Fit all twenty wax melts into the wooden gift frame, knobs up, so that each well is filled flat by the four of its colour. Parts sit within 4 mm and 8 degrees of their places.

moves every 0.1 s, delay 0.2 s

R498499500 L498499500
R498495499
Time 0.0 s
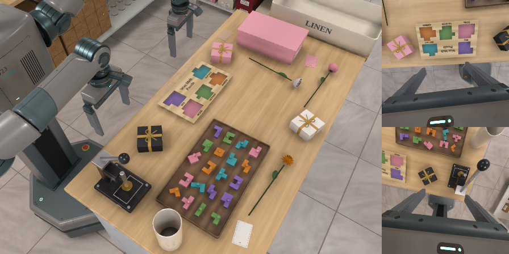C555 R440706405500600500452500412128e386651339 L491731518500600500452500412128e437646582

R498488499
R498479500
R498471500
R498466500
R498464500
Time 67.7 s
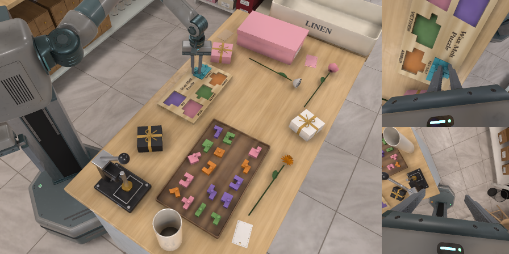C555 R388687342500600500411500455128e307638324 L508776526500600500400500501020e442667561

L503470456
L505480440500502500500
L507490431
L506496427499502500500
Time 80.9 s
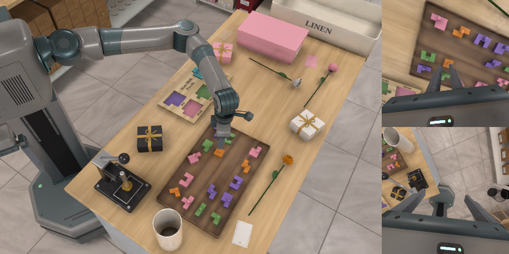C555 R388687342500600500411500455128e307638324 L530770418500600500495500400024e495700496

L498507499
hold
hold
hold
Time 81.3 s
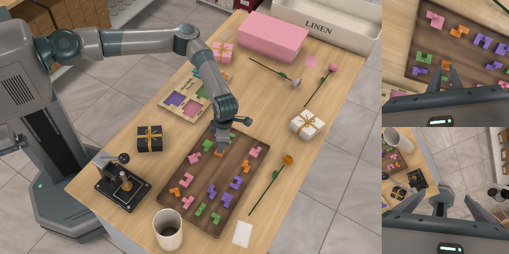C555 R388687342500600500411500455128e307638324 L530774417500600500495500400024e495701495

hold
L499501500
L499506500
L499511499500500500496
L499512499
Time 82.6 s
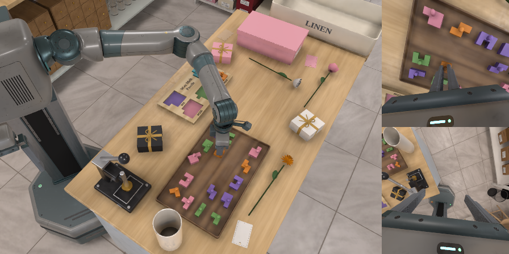C555 R388687342500600500411500455128e307638324 L530779416500600500495500400012e495703494

L499499500500500500495
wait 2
L499492501
L499485501
L499471501
L498460503500501500500
L498449511
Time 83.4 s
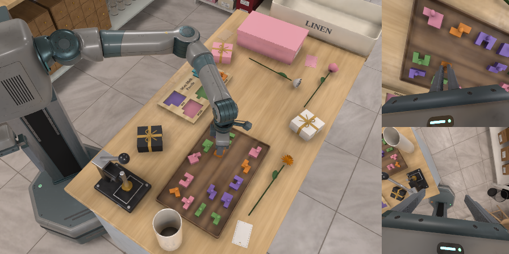C555 R388687342500600500411500455128e307638324 L530777416500600500495500400012e495702494

L498444522
L498451539500501500500
L498463554
L497479565500502500500
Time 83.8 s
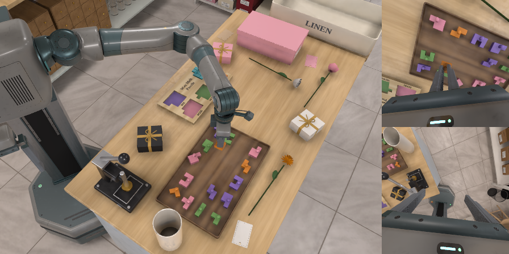C555 R388687342500600500411500455128e307638324 L530762420500600500494500400012e494696500

L497489571
L497495572500502500500
L497497573e472462548
L497497573500502501500
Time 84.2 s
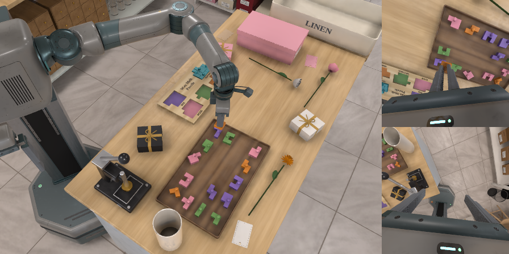C555 R388687342500600500411500455128e307638324 L529755440500600500492500400012e487683518

L497498574
L497498574
L497498574500501500500
L497498574e467477533
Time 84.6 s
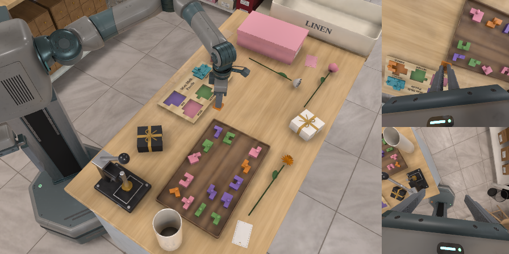C555 R388687342500600500411500455128e307638324 L529755464500600500490500401012e476671532

L498499574500502500500e468481530
L497500573e469487528
L498503571501502500500
L497511564
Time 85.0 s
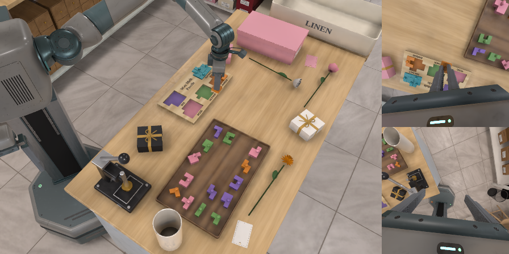C555 R388687342500600500411500455128e307638324 L529755487500600499488499401012e465664543

L498520554
L498528540
L498532526500501499500
L498531515
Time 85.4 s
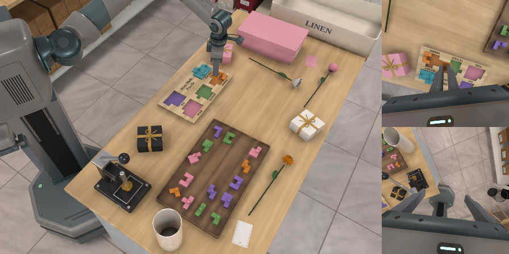C555 R388687342500600500411500455128e307638324 L528759507500600500487500401012e459663548

L498527507
L499520503
L499514501
hold
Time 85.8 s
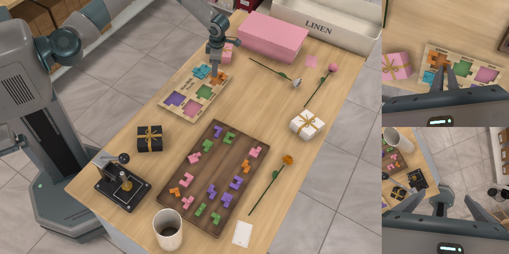C555 R388687342500600500411500455128e307638324 L528769512500600500486500401012e460665548

hold
L498500500
hold
hold
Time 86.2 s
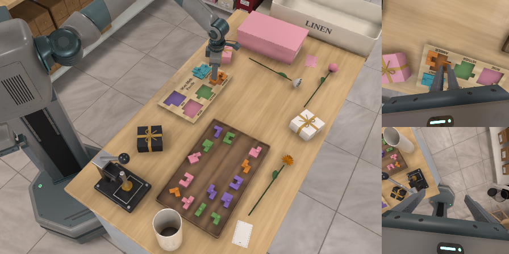C555 R388687342500600500411500455128e307638324 L528772512500600500486500401012e460666548

hold
L499500501
L498502501
L498504501
L498505500
L498506500
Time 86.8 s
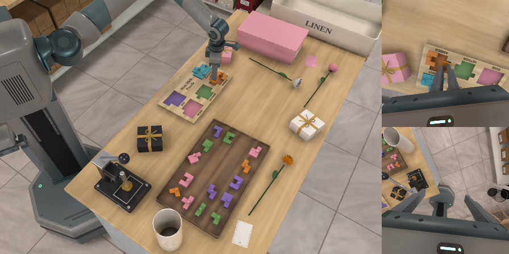C555 R388687342500600500411500455128e307638324 L528773512500600500486500401012e461666548

L498507500
L499507501
L499507501
L499506501
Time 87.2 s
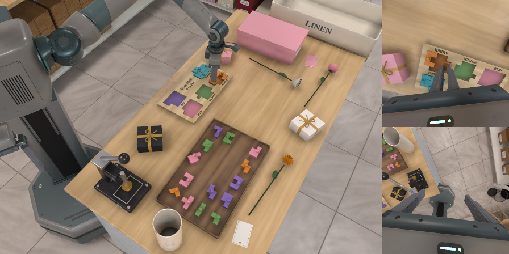C555 R388687342500600500411500455128e307638324 L528775512500600500486500401012e461667548

L499506500
L499506500
L498506500
hold
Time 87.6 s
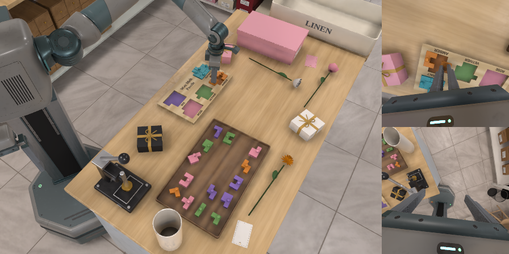C555 R388687342500600500411500455128e307638324 L528777512500600500486500401012e462668547

hold
L499500501
hold
hold
hold
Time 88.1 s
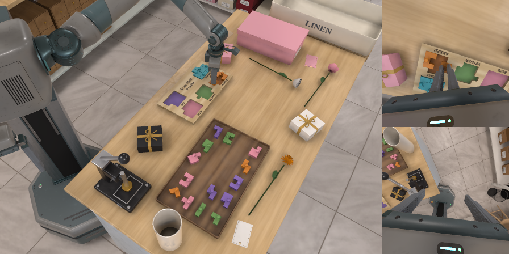C555 R388687342500600500411500455128e307638324 L528779512500600500486500401012e462668547

L499500500500500500510
L499500500500500500508
hold
hold
L499499501
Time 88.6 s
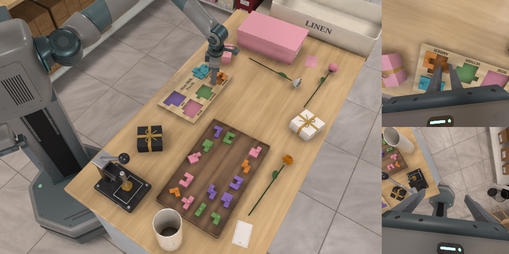C555 R388687342500600500411500455128e307638324 L528779512500600500486500401020e463668547

L499493501
L499486500
L500474495
L501465487500500500504
L506466469
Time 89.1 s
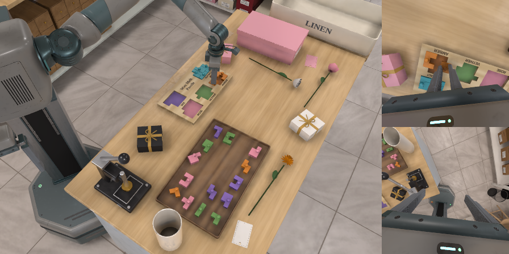C555 R388687342500600500411500455128e307638324 L528777512500600500486500401020e462667547

L510473452
L513484438
L515492432
L516497430
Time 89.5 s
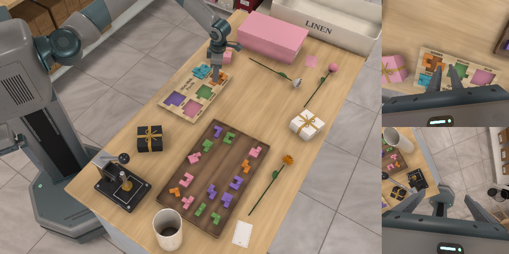C555 R388687342500600500411500455128e307638324 L530767502500600500486500401024e466666543

L516498429
L515498429
L515498428
L515499428
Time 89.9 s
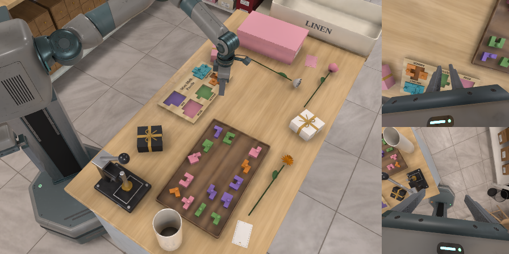C555 R388687342500600500411500455128e307638324 L536766479500600500486500401024e477673532

L516499428
L516499428
L516499428
L515499428
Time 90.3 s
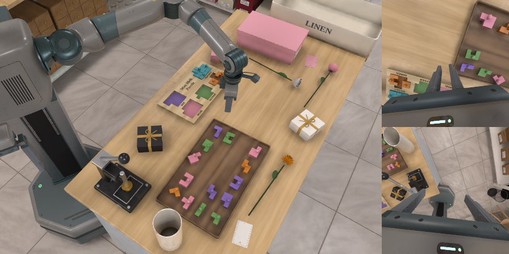C555 R388687342500600500411500455128e307638324 L542766456500600500486500401024e487685517

L515499428
L515499429
L515498430
L514499433
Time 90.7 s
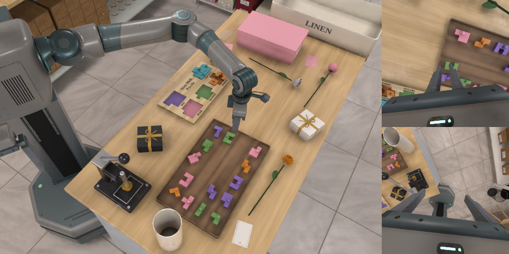C555 R388687342500600500411500455128e307638324 L547766433499600500486500401024e495698497

L513500438
L511504446
L509508455
L506513468
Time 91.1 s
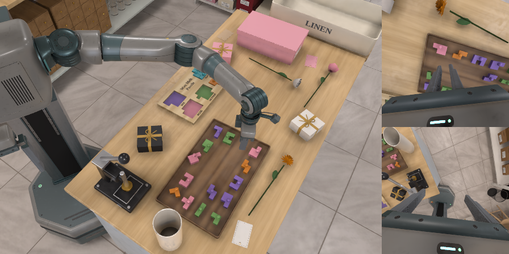C555 R388687342500600500411500455128e307638324 L552767412499600500486500401024e497705474

L503517479
L502516489
L500513496
hold
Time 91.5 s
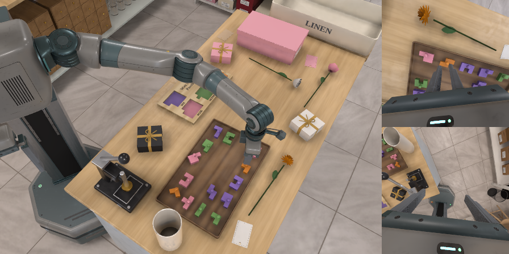C555 R388687342500600500411500455128e307638324 L555771401499600500486500401024e497708464

hold
hold
hold
L498501500
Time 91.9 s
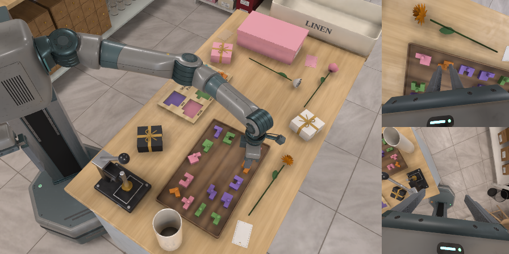C555 R388687342500600500411500455128e307638324 L555774400500600500486500401024e497709463

L499506501
L499510501500500500496
L499512501
L498511500
L498507500
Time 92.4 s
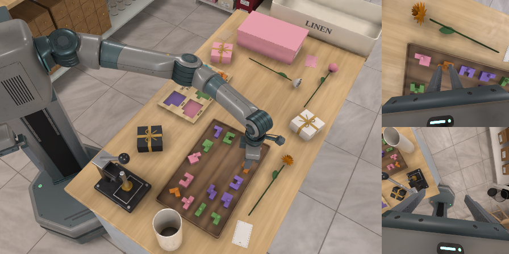C555 R388687342500600500411500455128e307638324 L555776400500600500486500401020e496710463

L498504500
hold
L498500501500500500488
hold
